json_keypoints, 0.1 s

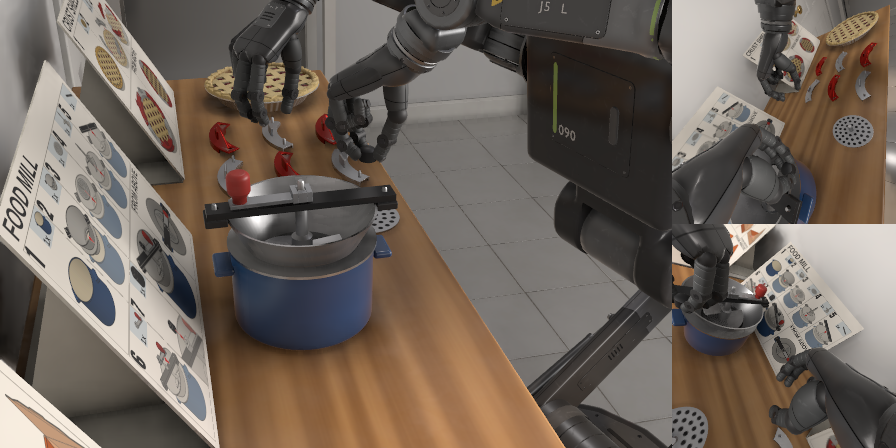R 499 -184 172, 0 1 -100, 94 34 0, 34, tips 15 22 124, 24 71 126, 6 71 125, -10 40 66, -21 40 59. L 461 10 183, 0 -1 -100, -54 84 0, 10, tips 16 -33 124, 24 -59 125, 6 -59 125, -10 -42 56, -22 -41 51. Base. Camera 886 750 556, -40 -78 -49, -89 46 0
{"right": {"points": [499.1, -184.5, 291.7, 473.4, -193.1, 171.7, 524.6, -174.6, 171.7], "thumb": [14.7, 21.8, 124.5], "index": [24.2, 71.3, 125.7], "middle": [6.4, 71.0, 125.5], "ring": [-9.8, 39.8, 66.0], "little": [-21.0, 39.6, 59.2]}, "left": {"points": [461.2, 11.1, 303.2, 452.3, 22.8, 183.1, 468.8, -2.6, 183.3], "thumb": [15.7, -33.5, 123.8], "index": [24.3, -58.6, 125.4], "middle": [5.7, -58.9, 124.9], "ring": [-10.1, -42.0, 56.3], "little": [-21.6, -41.2, 51.2]}, "base": [0.0, 0.0, 0.000]}

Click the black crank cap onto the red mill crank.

{"right": {"points": [498.8, -184.6, 292.1, 473.1, -193.2, 172.1, 524.5, -174.6, 172.2], "thumb": [14.9, 21.2, 124.5], "middle": [6.4, 71.6, 125.4], "ring": [-9.8, 39.7, 66.0], "little": [-20.7, 39.6, 59.2]}, "left": {"points": [506.9, 22.3, 317.0, 500.4, 30.2, 197.1, 513.2, 14.4, 197.0], "thumb": [18.3, -59.0, 113.6], "index": [21.1, -44.6, 120.1], "middle": [5.3, -45.9, 118.7], "ring": [-10.0, -43.4, 55.6], "little": [-21.0, -40.4, 51.9]}}
